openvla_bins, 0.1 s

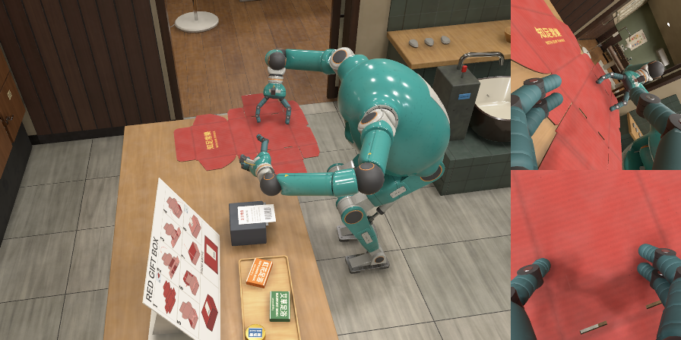R 69 -203 2067, -7 98 18, -100 -8 6, 99, tips 0 -61 144, 12 55 147, -12 56 146. L -10 -76 1795, -26 -52 81, 52 -79 -34, 76, tips 0 47 146, 12 -46 147, -12 -46 147. Base. Camera 1218, -4 -76 -65

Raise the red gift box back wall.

127 128 128 128 131 130 195 128 129 128 128 128 128 128 128 128 128 128 128 128 128 128 155 128 128 128 128 128 128 128 128 128 128 128 128
